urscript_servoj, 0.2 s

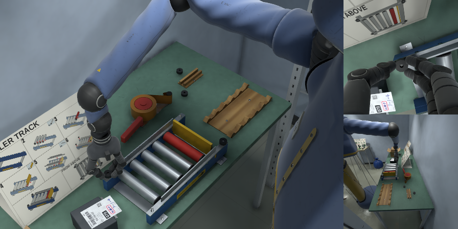R joints 84 36 -110 100 -67 -9 -64, 719 -196 93, 0 -1 -100, -81 -59 1, 18, tips 0 -22 177, 15 19 178, -15 19 178. Torso joints 884. Base. Camera 297 779 1460, 14 -68 -72, -98 -20 1
servoj([1.4615, 0.6348, -1.9270, 1.7455, -1.1773, -0.1634, -1.1096])
rq_move(224)
set_thumb([0.000, -0.022, 0.177])
set_index([0.015, 0.019, 0.178])
set_middle([-0.015, 0.019, 0.178])
set_torso([0.884])
set_base([0.000, 0.000, 0.0000])

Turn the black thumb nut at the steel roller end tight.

servoj([1.4235, 0.6468, -1.8762, 1.7399, -1.2020, -0.1908, -0.6869])
rq_move(249)
set_thumb([0.000, -0.008, 0.171])
set_index([0.015, 0.008, 0.174])
set_middle([-0.015, 0.009, 0.174])
set_torso([0.887])
set_base([0.000, 0.000, 0.0003])
